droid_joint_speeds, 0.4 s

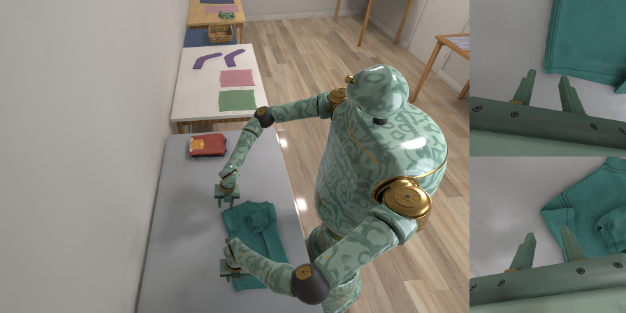R joints 75 20 -105 72 -128 71 -50, 519 -119 94, 14 1 -99, -99 -1 -14, 41. L joints 76 31 -111 76 97 -67 -20, 493 209 76, 5 0 -100, -100 0 -5, 38. Torso joints 447. Base. Camera 480 630 1135, -2 -71 -70, -100 6 -4

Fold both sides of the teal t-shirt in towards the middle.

[-0.15, -0.08, -0.02, -0.16, 0.18, 0.05, -0.17, 0.63, -0.19, -0.24, 0.08, -0.54, 0.30, -0.10, -0.36, 0.65, 0.000, 0.000, 0.000, 0.000]
